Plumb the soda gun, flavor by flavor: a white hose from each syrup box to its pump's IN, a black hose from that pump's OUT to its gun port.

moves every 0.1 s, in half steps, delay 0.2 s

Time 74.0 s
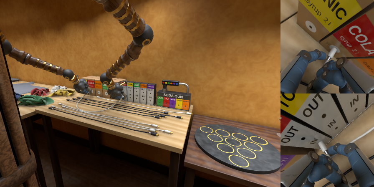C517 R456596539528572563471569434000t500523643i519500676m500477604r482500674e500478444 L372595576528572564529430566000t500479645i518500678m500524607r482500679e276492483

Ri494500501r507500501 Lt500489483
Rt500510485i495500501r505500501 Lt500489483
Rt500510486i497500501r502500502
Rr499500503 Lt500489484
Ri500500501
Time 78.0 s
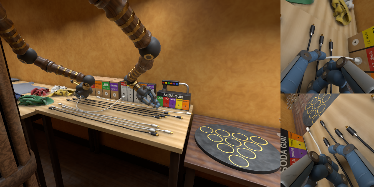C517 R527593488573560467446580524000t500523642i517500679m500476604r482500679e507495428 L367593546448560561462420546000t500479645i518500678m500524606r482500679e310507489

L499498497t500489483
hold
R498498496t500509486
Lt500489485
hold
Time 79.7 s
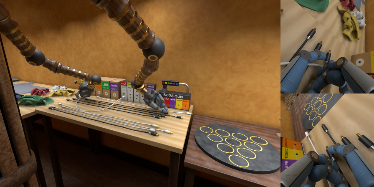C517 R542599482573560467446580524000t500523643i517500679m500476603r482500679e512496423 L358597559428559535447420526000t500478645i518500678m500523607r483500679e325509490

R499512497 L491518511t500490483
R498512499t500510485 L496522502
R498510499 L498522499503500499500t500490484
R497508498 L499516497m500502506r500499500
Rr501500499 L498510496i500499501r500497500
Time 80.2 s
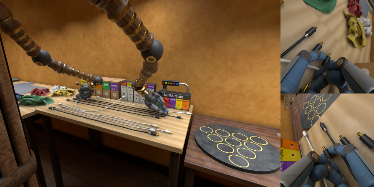C517 R542602482573560467446580525000t500523642i517500679m500476603r482500679e510498423 L355602563425559528444420520000t500478643i517501678m500524606r483502679e333510490

Rt500510486 Lt500489485r501494500
Lt500489483m500502506r501493499
R499506497r501501500 Lr501492499
Lt500489484r502493498
Li482500490r518498490
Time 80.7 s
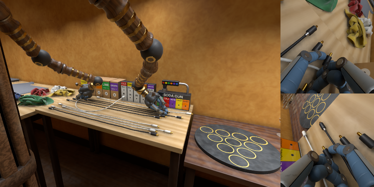C517 R542603482573560467445580525000t500523642i517500679m500475603r483500679e510498423 L355602563425560529443420519000t500479643i517500679m500524606r482499679e332510489

Lt500489486i481500489r519499489
Rt500510485
Ri500500501 Lm500501507
Rr500501500 Li485499491
Lt500489483
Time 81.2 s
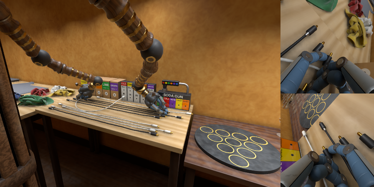C517 R542603482573560467445580525000t500523642i517500679m500476603r483500679e510498423 L355602563426560529443420519000t500479643i514501678m500524606r484499678e332510489

Rt500510486 Lr518498489
Rt500510487i500501500r499501500
hold
Ri500502499
Rt500510485
hold
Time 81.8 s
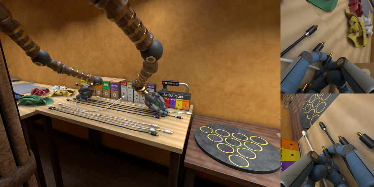C517 R542603482573560467445580525000t500522642i517500679m500476603r483500679e510498423 L355602563426560529443420519000t500478643i514500678m500525606r484499678e332510489

hold
R497506498i482500490r517500491
Rt500510486i481500488r519500488
Rt500510487i483500489r518500489
Ri484500490
hold
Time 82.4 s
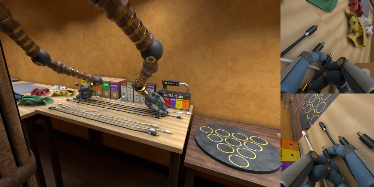C517 R542603482573560467445580525000t500523642i514500677m500475603r485500678e510498423 L355602563426560529443420519000t500478642i514500678m500524606r484499678e332510489

hold
Rt500510485
hold
hold
R494490498 L501494496
R491474499 L503478492
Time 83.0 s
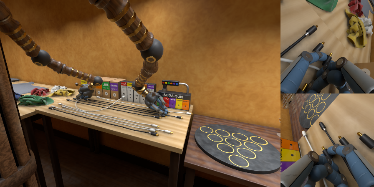C517 R542603482573561467445580525000t500523642i514500677m500476603r485500678e510498423 L355602563426560529443420519000t500478642i514500678m500524606r484499678e332510489

R488458490499502497500 L499462483498500503500
R483450472 L492450468
R473456439501500503500e550482461 L476454441498502499500
R461466410501500506500e557488442 L464464417498504496500
R453472390501502506500e554498425 L454472398498504496500e406512465
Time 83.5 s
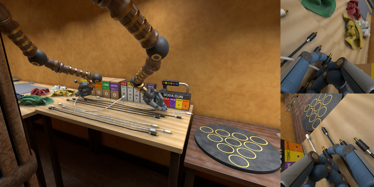C517 R538593476572561468444579525000t500523641i514500677m500476603r485500678e520493417 L353593556426561529443421521000t500478642i514499678m500524606r484497678e321510488

R450478383503502507500e545504420 L450476391496504495500e406498472
R449480381503502507500 L448478389496504495500e408464497
R449480381500502507500 L449478388494504494500e418442516
R449476385499502504500e535472458 L448476389495502497500e435428527
R451474389499502502500e536434504 L450472391496500499500e454426534
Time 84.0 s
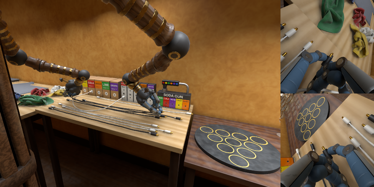C517 R524587446569567470439575528000t500523641i514501677m500476603r485500678e534493393 L341587528432566532439425526000t500478642i514500678m500524606r485496677e293505484

R453468393e531418532 L451468392e469424537
R457460402496502502500e524422537 L456460399e479428536
R474440449498496503500e520416539 L478440445496504499500e486430536
R495420504498490506500e519416529 L507420497493512496500e491432532
R507412540500484507500e520416518 L530410524493516496500
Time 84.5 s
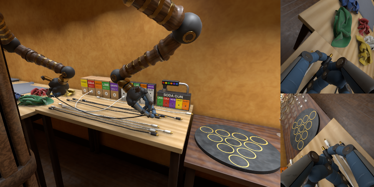C517 R513576422568568473437573526000t500523642i514501677m500476603r485500677e542473398 L331576504434567534439426528000t500478643i514500678m500524605r485496677e284485493

R515414560501478510500 L549410532494522494500
R519424565500472507500 L571420527494530494500
R519450551499464504500 L594446514497540498500
R515474536501456503500 L610470503497546501500
R515486531501454503500e506456494 L620486495499550502500
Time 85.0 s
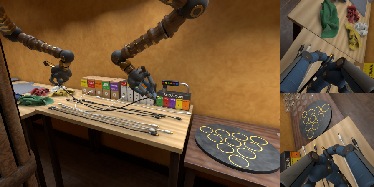C517 R516556437568572490428569510000t500523641i514501677m500476603r485500677e546450401 L347556511448573545445431547000t500478642i514500678m500524606r485496677e289470502

R516490534501454503500e508458488 L624494490498550499500
R517492535499456502500 L626496490499550497500
R518494538502454501500e510454481 L625494491499550497500
R518496538501454503500 L623496492498552499500
R519496536501454503500 L624496493497552498500
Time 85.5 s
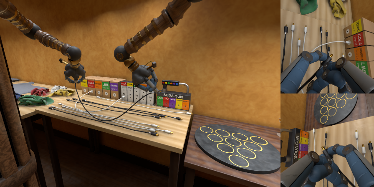C517 R521554448565574519430568479000t500523641i514500677m500476603r485500677e549438399 L382554511473573563473432568000t500478642i514501678m500524606r485496677e316465512

R519498536501454503500 L624494493497550498500
R517504535501454503500e535532389 L623496495498550496500e572460511
R517508535501454503500e544574342 L622498496498552496500e564458508
R526512534501454503500e528558366 L619502501498550499500
R526520541502456504500e511534414 L607514512498546499500
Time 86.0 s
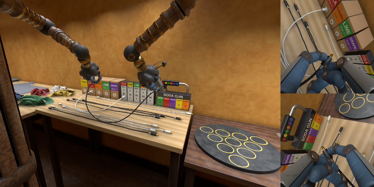C517 R526555460550575542444566450000t500523642i514500677m500476602r485500677e555437379 L418553510505575567507433574000t500478643i514501678m500524605r485496677e337457516

R524536554503462502500e504522464 L590530530498538496500
R524566569502470501500e497536512 L570544543498524496500
R527588575502478501500e490556537 L555552551498514496500
R531604570502482501500e485574541 L546560554498510499500
R529606562502484501500e482586531 L540562555498510499500
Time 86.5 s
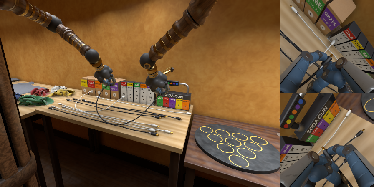C517 R533569476534576556461566435000t500523642i514500677m500476603r485500677e555446373 L443562517523575562528434570000t500478643i514501678m500524605r485496677e348455515

R528598559502484501500e478602512 L535556556499508497500
R526578555502488501500e475600505 L530546556499506497500
R521550545e478566515 L520534549
R515526539e483534534 L513522546
R514516540500500500500e485518541 L512516544
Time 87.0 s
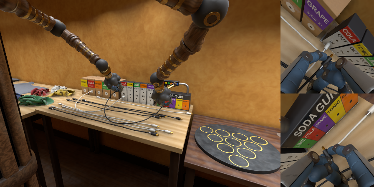C517 R541592492526575560469566431000t500523641i514500677m500476603r485500677e550468378 L454576531527575560532434568000t500478642i514501678m500524606r485496677e353462513

R513510535 L510510535
R507504519 L504504519
hold
hold
hold
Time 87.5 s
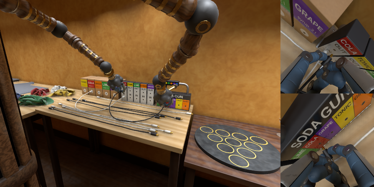C517 R543595500526576560469565431000t500523641i514500677m500476603r485500677e548470384 L457579539528576559532435569000t500478642i514501678m500524606r485496677e355463513

hold
hold
R497500501 L494500501
R496500499 L494500501
R496498499
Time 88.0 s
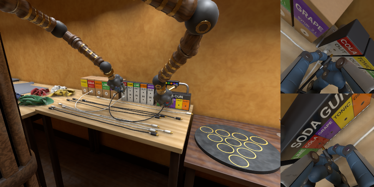C517 R543595500526576560469566431000t500523642i514500677m500476602r485500677e548470384 L456579539528575560532434568000t500478643i514501678m500524605r485496677e355463513

hold
hold
R501496506497498501500 L502496504499490502500
R502494511494498501500 L508494510496480502500
R504494512496498502500 L511496512496480502500
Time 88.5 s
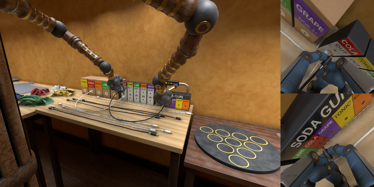C517 R543595500526576560469565430000t500523641i514500677m500476603r485500677e548470385 L456579539526576560530435570000t500478642i514501678m500524605r485496677e356463512

R502494511497498501500 L510496511497484501500
R502496508 L504496508
R500496507 L500496507
R501496506 L501496506500500500500
R501496506 L503496507
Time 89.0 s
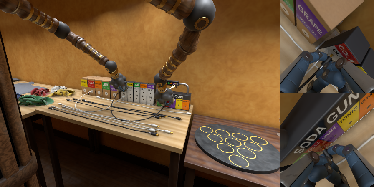C517 R545595503525578558470563428000t500523641i514501677m500476603r485500677e547466390 L459579542518577561522437574000t500478642i514501678m500524605r485495677e360465511

R501496506 L501498506
hold
R501498503500500500500
hold
hold
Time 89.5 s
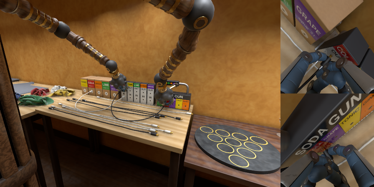C517 R545595504524578558470563428000t500523642i514502677m500476602r485502677e547466391 L459579543518578561522437574000t500478643i515499678m500524605r485494677e361465511

L499498504
R503494507 L502498508
R505492510 L504496512
R506492513 L503496514
R504494512 L501496513
R502496511 L501496513t500490486m500501507
